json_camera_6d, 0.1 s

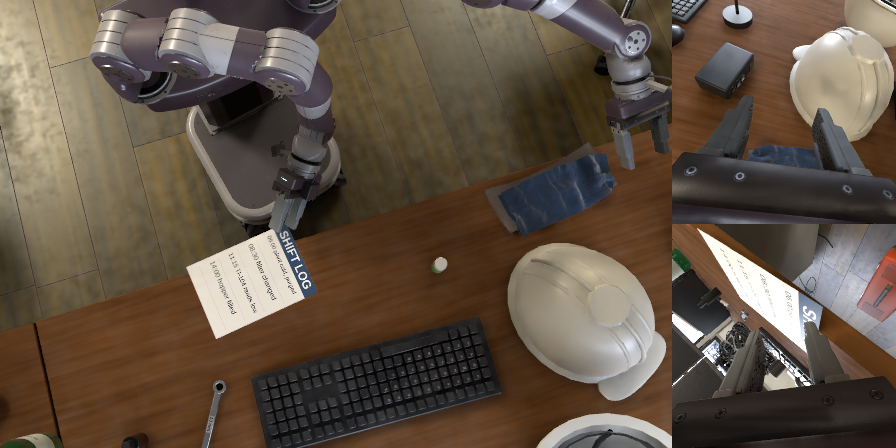R -111 -1 1400, -32 88 36, 58 -12 81, 42. L 576 -130 1226, 34 85 40, -91 40 -8, 62. Camera 1418, -1 -21 -98
{"right": {"position": [-0.111, -0.001, 1.400], "rotation": [-0.751, -0.465, 0.469, 0.577, -0.116, 0.809], "gripper": 0.042}, "left": {"position": [0.576, -0.130, 1.226], "rotation": [0.230, 0.338, -0.913, -0.913, 0.399, -0.083], "gripper": 0.062}}

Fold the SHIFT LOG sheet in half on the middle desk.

{"right": {"position": [-0.100, -0.024, 1.426], "rotation": [-0.752, -0.490, 0.441, 0.537, -0.069, 0.840], "gripper": 0.050}, "left": {"position": [0.576, -0.130, 1.225], "rotation": [0.230, 0.338, -0.913, -0.913, 0.399, -0.082], "gripper": 0.062}}
